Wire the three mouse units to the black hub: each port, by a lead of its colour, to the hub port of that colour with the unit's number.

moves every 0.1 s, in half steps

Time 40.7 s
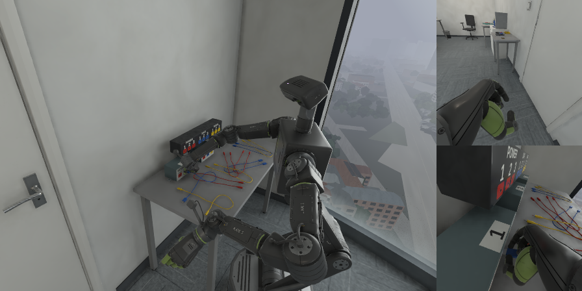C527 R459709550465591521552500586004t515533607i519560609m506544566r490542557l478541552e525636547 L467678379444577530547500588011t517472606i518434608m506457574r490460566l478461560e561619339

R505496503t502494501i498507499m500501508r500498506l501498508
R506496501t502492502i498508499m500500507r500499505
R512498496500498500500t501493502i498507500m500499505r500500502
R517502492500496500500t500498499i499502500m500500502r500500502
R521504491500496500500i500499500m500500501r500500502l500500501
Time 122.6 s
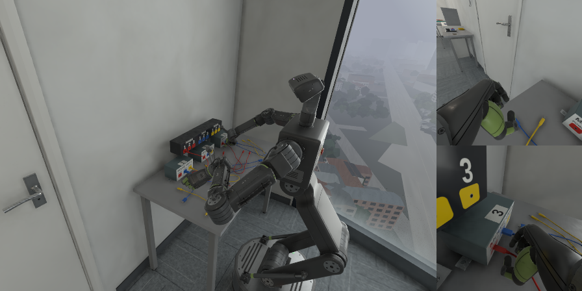C527 R524710654464591521549500587010t517529606i518565608m507544574r490540566l478539560e591626606 L471679485458577549576501565011t518472607i518434608m507457574r490460566l479461560e510644402

R507496495t500499500
R515492492
R528480486
R538466483
R538438481
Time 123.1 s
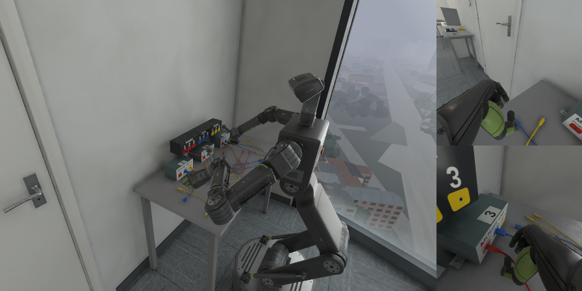C527 R529706652464591521549500587011t517529606i518565608m507544574r490540566l478539560e597622609 L471679485458577549576501565011t518472607i518434608m507457574r490460566l479461560e510644402

R530412484
R524398485
R524398483e546446510
R517410465500498502500e539452507
R510424444503494504500
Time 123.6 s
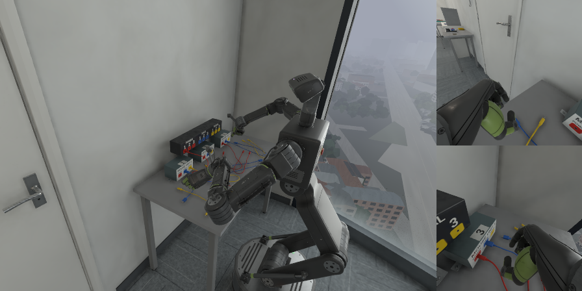C527 R536682646463591521548500588011t517529606i518565608m507544574r490540566l478539560e611607614 L471679485458577549576501565011t518472607i518434608m507457574r490460566l479461560e510644402

R499454423503488508500
R487484407506484511500
R480502398506484511500
R480506398506484511500
R482506398504484512500
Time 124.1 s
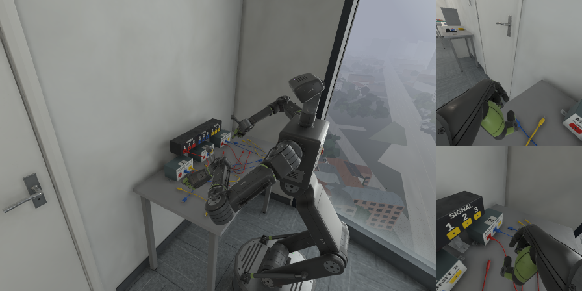C527 R533676621452586519536499593011t517529606i518565608m507544574r490540566l478539560e611606614 L471679485458577549576501565011t518472607i518434608m507457574r490460566l479461560e510644402

R484506397504484512500e461506493
R482504400504484512500e452504490
R482506400504484512500
R483506405502484512500
R485504417502486512500
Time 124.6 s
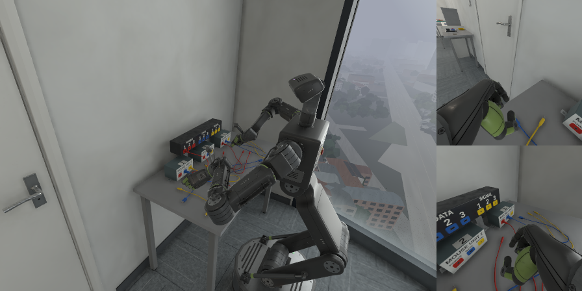C527 R529678594440579513522500598011t517529606i518565608m507544574r490540566l478539560e599610611 L471679485458577549576501565011t518472607i518434608m507457574r490460566l479461560e510644402

R490502441501490508500
R495500462501494504500
R500498484500496502500
R501500496
hold
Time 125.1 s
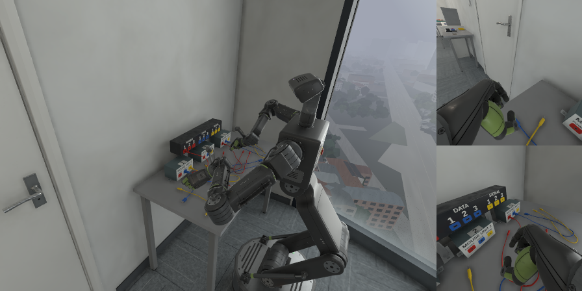C527 R527678584436576510516500599011t517529606i518565608m507544574r490540566l478539560e593612608 L471679485458577549576501565011t518472607i518434608m507457574r490460566l479461560e510644402

hold
R502498500
B500495500
B500487500
B500478500
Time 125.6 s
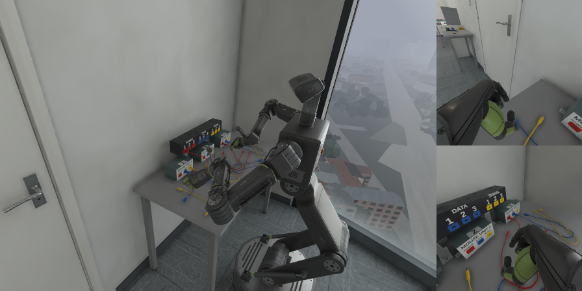C527 R528678586437577511516500599011t517529606i518565608m507544574r490540566l478539560e594612610 L472679487458577549576500565011t518472607i518434608m507457574r490460566l479461560e512644404

B500470500
B500462500
B500455500
B500449501
B501443501
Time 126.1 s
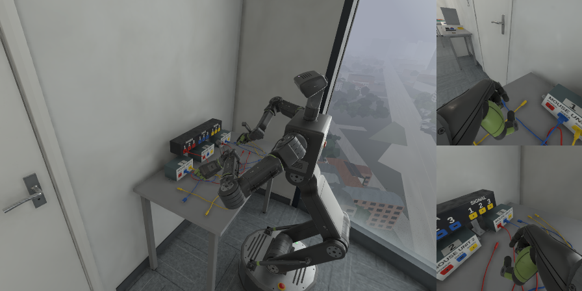C527 R540678608436577510516500599011t517529606i518565608m507544574r490540566l478539560e605612629 L485679508458577549576501565011t518472607i518434608m507457574r490460566l479461560e522644424

B501439500
B500437500
B500436500
B500435500
B500435500
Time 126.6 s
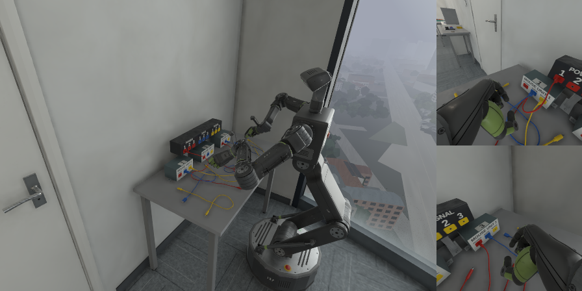C527 R558679639436576510516500599011t517529606i518565608m507544574r490540566l478539560e622612660 L502679539458577549576501565011t518472607i518434608m507457574r490460566l479461560e539644453

B500437501
B500441501
B500446500
B500451500
B500458500
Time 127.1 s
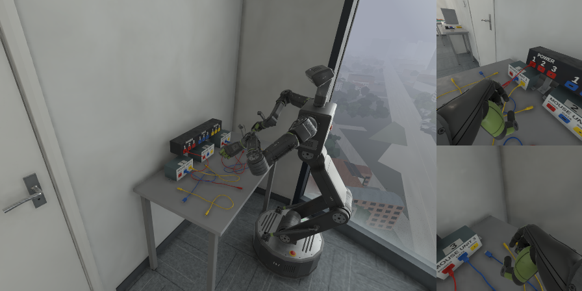C527 R573679665436576510516500599011t517529606i518565608m507544574r490540566l478539560e637612687 L517678565458577548576501565011t518472607i518434608m507457574r490460566l479461560e555644481

B500465500
B500473500
B500481500
B500490500
hold
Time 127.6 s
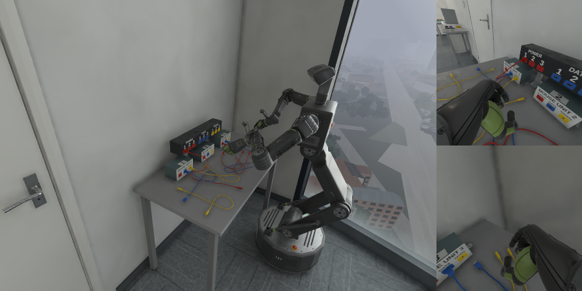C527 R578679675436576510516500599011t517529606i518565608m507544574r490540566l478539560e644612698 L523678575458577548576501565011t518472607i518434608m507457574r490460566l479461560e562644492

hold
hold
hold
hold
L504496514498504500500
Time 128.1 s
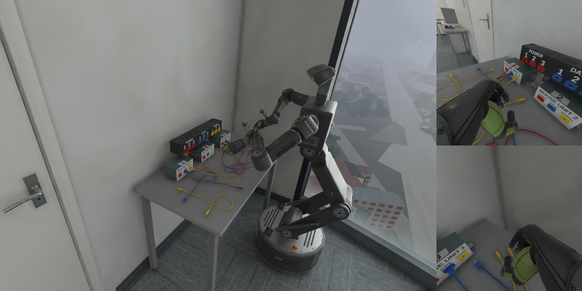C527 R578679674436576510516500599011t517529606i518565608m507544574r490540566l478539560e644612698 L522679574458577548576501565011t518472607i518434608m507457574r490460566l479461560e562644492

L504494528496510499500
L503494550493518495500
L502492572491524493500
L502490589489528493500
L505490596487532494500e472498575
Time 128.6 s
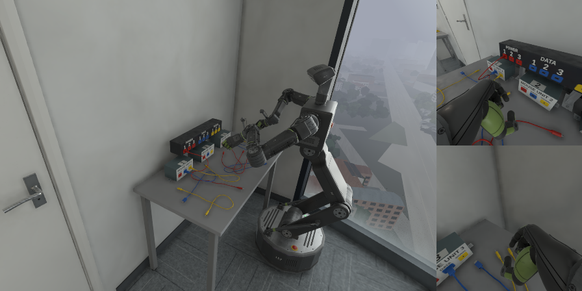C527 R578679674436577510516500599011t517529606i518565608m507544574r490540566l478539560e644612698 L522678593473583549588501547011t518472607i518434608m507457574r490460566l479461560e557646504

L506490598485534494500e472490577
L506488598485534494500
L506488598485534496500
L505494594486532498500
L505516578490526497500
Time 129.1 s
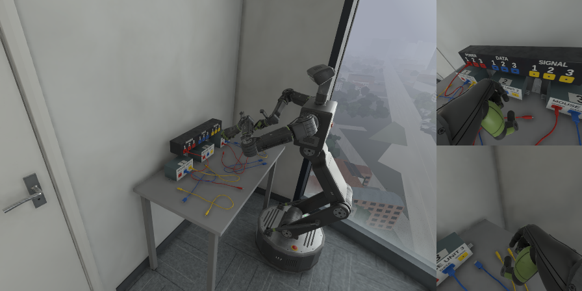C527 R578679674436576510516500599011t517529606i518565608m507544574r490540566l478539560e644612698 L523677619492590542598501518011t518472607i518434608m507457574r490460566l479461560e551644525

L504540558492520499500e502504546
L502558530496512501500e507514523
L501566508e513526506
L501574496e516532498
L501572496e516530500
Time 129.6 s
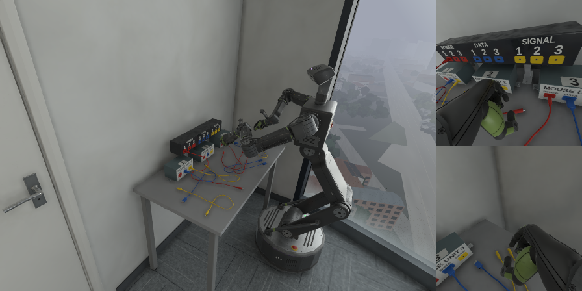C527 R578679674436576510516500599011t517529606i518565608m507544574r490540566l478539560e644612698 L523694625495592540599501511011t518472607i518434608m507457574r490460566l479461560e553649532

L500566498e514528502
L500558498e515524504
L502542498e510516503
L502524498
L502510498
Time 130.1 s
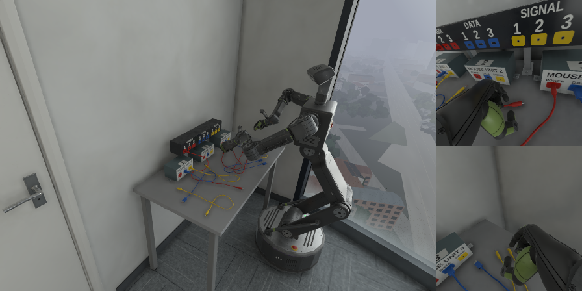C527 R578679674436576510516500599011t517529606i518565608m507544574r490540566l478539560e644612698 L523707625495591540599501511011t518472607i518434608m507457574r490460566l479461560e556654532

hold
hold
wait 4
L497504505500506500500t500498499i500502499
L489510510500514500500t500495498i500504498m500500498r500500498l500499498
L482518517500524500500t500498499i500501499m499500500r499500500l500499500
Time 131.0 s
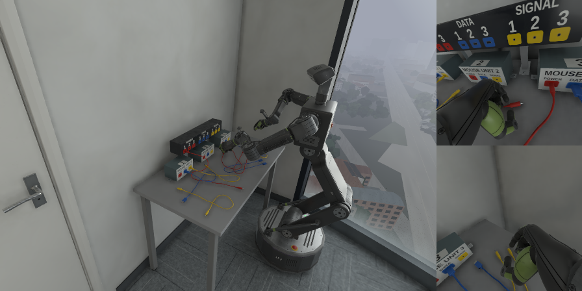C527 R578679674436576510516500599011t517529606i518565608m507544574r490540566l478539560e644612698 L521709627498591540600501503007t518469605i518437606m507457573r490460565l479461559e556654532

L478526519500532500500t500501501i500499501r500500501l500500501
L482532515500526500500t500502501m500500502l500500501
L489532508500514500500
L498526502500506500500
L502516500
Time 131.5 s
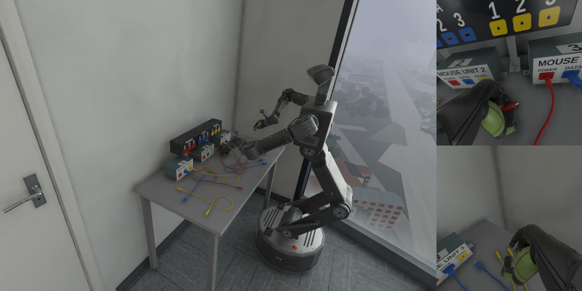C527 R578679674436576510516500599011t517529606i518565608m507544574r490540566l478539560e644612698 L518717630505592540599500487009t518470606i518435608m506457574r490460566l478461560e556654534

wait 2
Li500501500
hold
Lt500496501i500505500
hold
Li501505500
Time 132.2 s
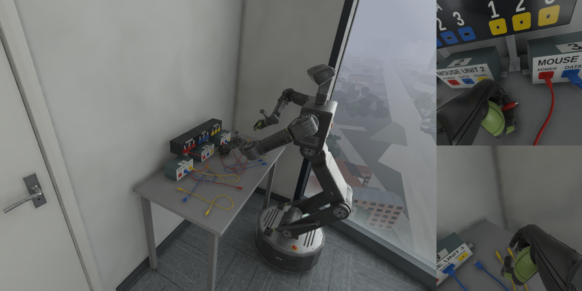C527 R578679674436576510516500599011t517529606i518565608m507544574r490540566l478539560e644612698 L518717630505592540599500487005t518468606i518439608m507457574r490460566l478461560e556655534

Lt500498500i501505500
L500502498t499498500i500505500
Lt499498500i500505500
L500502498500500500500t499500499i500501499
L502502498t500497497i501503497m500500498r500500498l501500498
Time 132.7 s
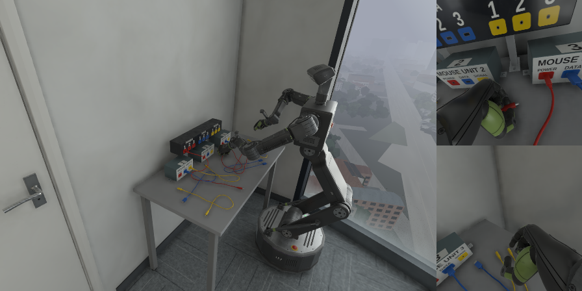C527 R578679674436576510516500599011t517529606i518565608m507544574r490540566l478539560e644612698 L518717630505592540599500487001t518466606i518443608m507457574r490460566l478461560e556655534

Lt500493496i501506496m500500497r500500497
Lm500500497l501500497
Lt500493497i501508497m500500497r500500497
Lm500500497r500500497l500500498
Lt501493497m500500497l500500498
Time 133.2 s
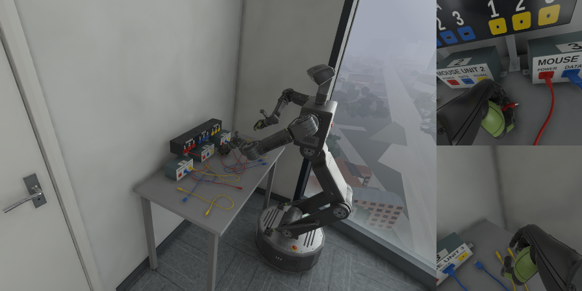C527 R578679674436576510516500599011t517529606i518565608m507544574r490540566l478539560e644612698 L518717630505592540599500487000t518465605i519444607m507457570r490460562l479460556e557655534

Lm500500497r500500497l500500498
hold
L502496498m500500497r500500497l500499498
L502488500
L502470502502500500500t500494497i501506497m500500497r499499498l500499498e491486495
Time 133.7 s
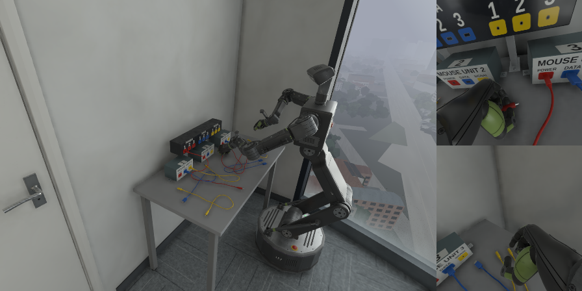C527 R578679674436576510516500599011t517529606i518565608m507544574r490540566l478539560e644612698 L518716630505592540599500487000t518465606i519444607m507457566r491460558l479459553e556655534

L502448502506500499500t500497499i501504498l500499498e486478490
L502424500510500499500i501503499m500499498e483474478
L502406498516500498500r500498499e482472470
L501400496518500498500t500497499m500499500e483470468
L501398496518500498500e486468472
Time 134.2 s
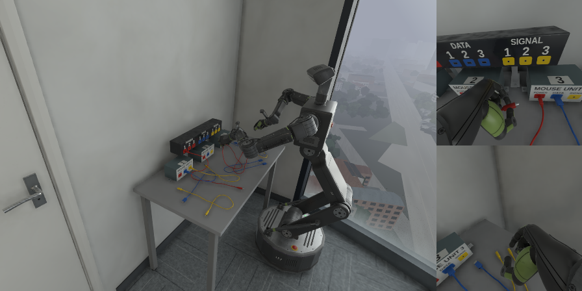C527 R578678674436576510516500599011t517529606i518565608m507544574r490540566l478539560e644612698 L518693630506586551599501487001t518466606i519444608m507456564r490458557l478459551e552648527

L497400490516494498500e488472473
L489406479514488498500e488472473
L481424464510478499500
L473444451504470499500l500500501
L471468448498466500500
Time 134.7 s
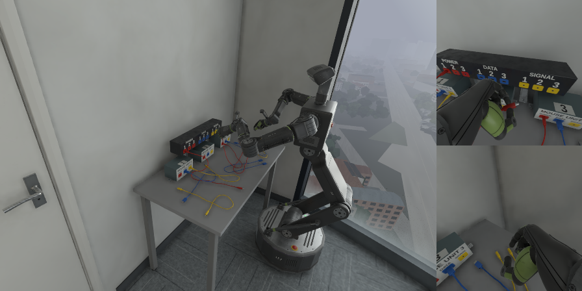C527 R578679674436576510516500599011t517529606i518565608m507544574r490540566l478539560e644612698 L513673622496581558600501506001t518466606i519444608m507455564r490458557l478459552e550641520

L471486448496466499500t501495498i500505497
L471496448494466499500i500506497m500500499l500500499
L471500450494466499500t501497499i500504498e498494498
L471502450494466499500i501503498l501500500e498494500
L469504448492466497500m500500501e498496502
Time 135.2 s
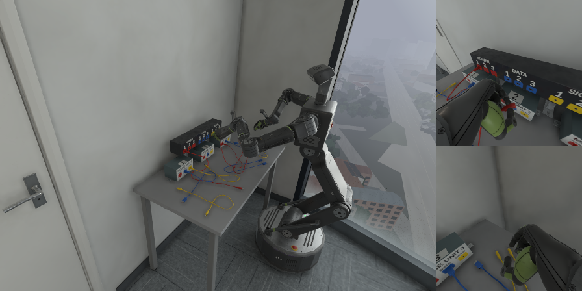C527 R578678674436576510516500599011t517529606i518565608m507544574r490540566l478539560e644612698 L505673607479584550593501538001t518466607i519444608m507455563r490458557l478459551e550640517

L471504448492466497500e499498504
L471502450494464497500e499498506
L469502450494464497500e499500508
L469502450493466495500e497496508
L469504450493466495500
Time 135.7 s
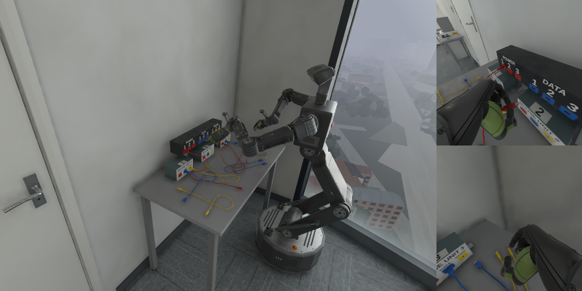C527 R578679674436577510516500599011t517529606i518565608m507544574r490540566l478539560e644612698 L496674592469588536575500566001t518466607i519444608m507455564r490458557l479459552e550640518

L469502450493466495500
L467504450493466495500
L463506455495466495500
L453512470495472497500
L446520487495478497500
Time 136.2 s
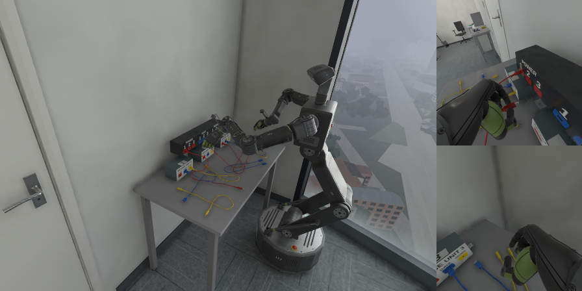C527 R578679674436576510516500599011t517529606i518565608m507544574r490540566l478539560e644612698 L485677580465591521553501585001t518466607i519444607m507455564r490458557l479459552e549639522

L452522505498488498500t500496498
L464518515500496500500t500495497i500504498
L478510515t500494497i500505498m500500499
L487504510t501493496i501506497r500499499l500500499
Lt501495498i501505498
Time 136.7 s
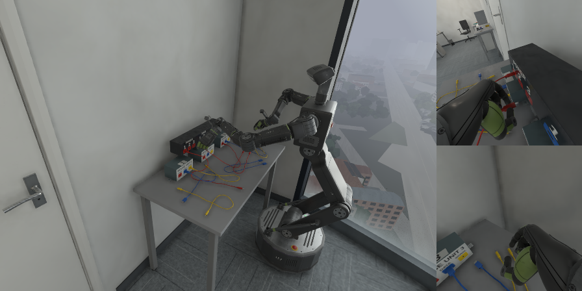C527 R578679674436576510516500599011t517529606i518565608m507544574r490540566l478539560e644612698 L476682583465591520549500587001t518465606i519444608m507455563r490457556l478459551e549639531

L500500500t501497499i501503499
Lt500497499l500500501
Lm500500501r500500501
Li500503498
hold
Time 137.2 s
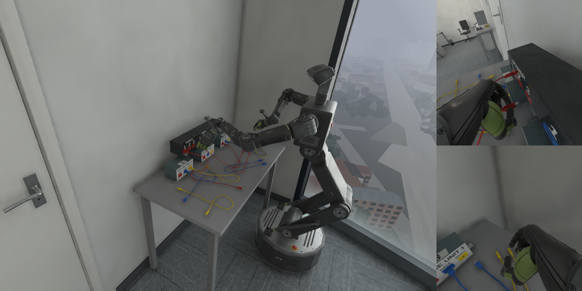C527 R578679674436576510516500599011t517529606i518565608m507544574r490540566l478539560e644612698 L476682583464591520549501587001t518466606i519444608m507455564r490457557l478459552e549639532

hold
L496496501e497492506
L490498503e496490515
L483498506500498500500
L479498509
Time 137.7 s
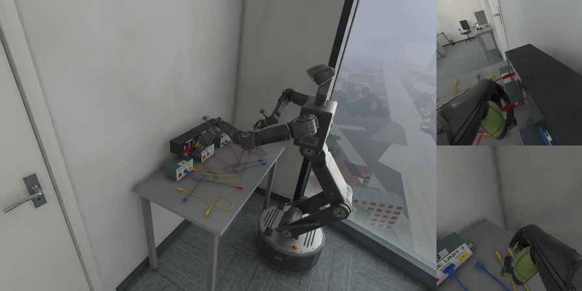C527 R578679674436576510516500599011t517529606i518565608m507544574r490540566l478539560e644612698 L473682584464591519549501587001t518466606i519444608m507455564r490457557l478459552e548638534

L481498511
L485498506
L491496505
L494494503
L496494503
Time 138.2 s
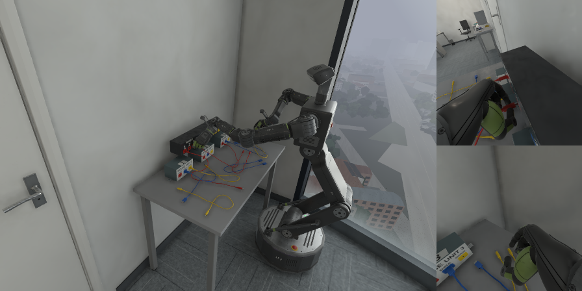C527 R578679674436576510516500599011t517529606i518565608m507544574r490540566l478539560e644612698 L470682585464591519549501587001t518466606i519444608m507455564r490457557l478459552e548637539

L496494503
Lt501496498i501504498
Lt501495498i501505498m500500499r500500499
Lt501494497i501506497l500500499
Lt501493497
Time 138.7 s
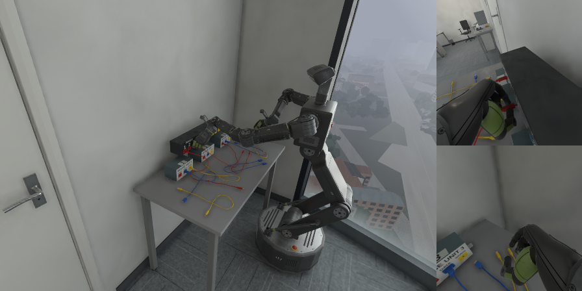C527 R578679674436576510516500599011t517529606i518565608m507544574r490540566l478539560e644612698 L469682586464591519549501587001t518465606i519444608m507455563r490457556l478459551e548636540

Li501507496
Lt502492496
Lt502489494i502510494
Lt503481489i504517488m500500501r500500501l501500501
Lt504477485i505521484
L500496502500498500500t504476484i505522483m499500500r499500500l501500500
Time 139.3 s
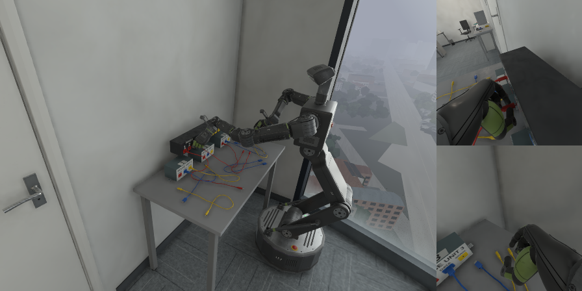C527 R578679674436576510516500599011t517529606i518565608m507544574r490540566l478539560e644612698 L469682586464591519549501587000t518465606i519444608m507455564r490457557l478459552e548636540

L497496505t504475484i506523483m500500499
L493494507500498502500
L491492509t504476483i506523482r500500499
L491492509
L491492507
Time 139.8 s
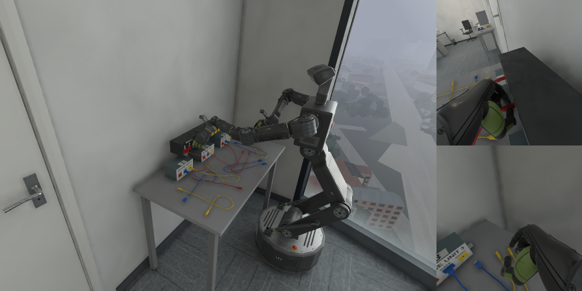C527 R578678674436576510516500599011t517529606i518565608m507544574r490540566l478539560e644612698 L468682587464591518547501588000t517464606i518444609m507455563r490457556l478459551e548636543

hold
hold
L501494504t503482489i504518487
L504496501t501495497i501506497
Lt500502500i500499500
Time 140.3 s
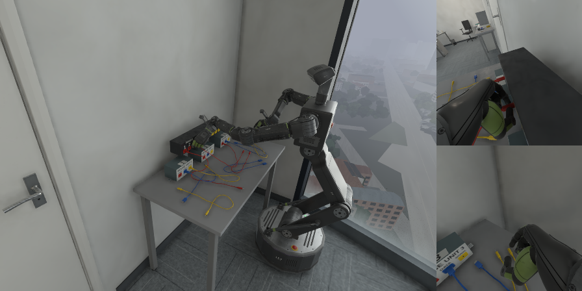C527 R578679674436577510516500599011t517529606i518565608m507544574r490540566l478539560e644612698 L468682587463591518547501588000t517464606i518444609m507455563r490457556l478459551e548636543

L506498501t500504500i500497500
L510498499t500506502i499494500m500500501r500500501
L515500494500502498500t500508502i499492499m500501505r500502504l501502503
L521500489t500504500i499492498m500500506r500501504l500502505
L524500485500502500500i500497499m500500506r500502507l500501504
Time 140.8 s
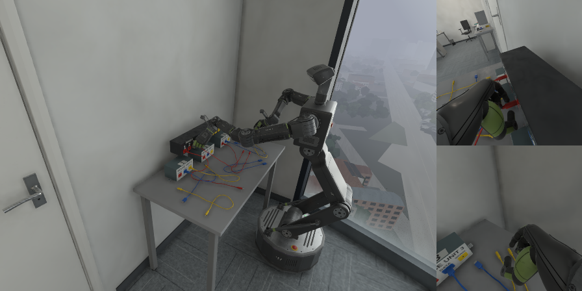C527 R578679674436577510516500599011t517529606i518565608m507544574r490540566l478539560e644612698 L470682586464591519548501588011t517472608i517435608m507456567r490459559l479460554e548637540

L522500485500502500500m499500506l500500502
L516498488i500502500m499501505r500501505l500500502
L509498495r500500502
L504498497i500501500m500500502r500500502
Ll501500502
